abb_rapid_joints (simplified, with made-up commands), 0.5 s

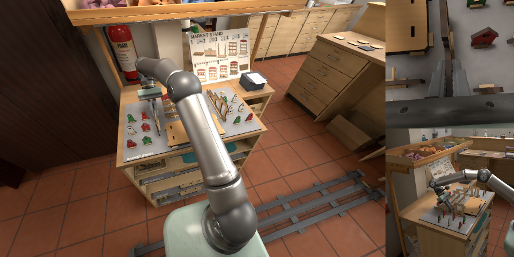R joints -8 50 12 59 3 109 20, 546 167 62, -63 0 -78, 0 100 0, 7. Torso joints 393. Base. Camera 7 129 551, 62 -18 -76, -28 -96 0
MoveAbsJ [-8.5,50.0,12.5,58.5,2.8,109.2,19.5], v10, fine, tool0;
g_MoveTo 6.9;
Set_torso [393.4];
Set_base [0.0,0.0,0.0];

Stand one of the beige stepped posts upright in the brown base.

MoveAbsJ [-8.4,46.4,12.4,62.2,2.3,105.7,19.5], v30, fine, tool0;
g_MoveTo 0.0;
Set_base [0.0,0.1,0.0];
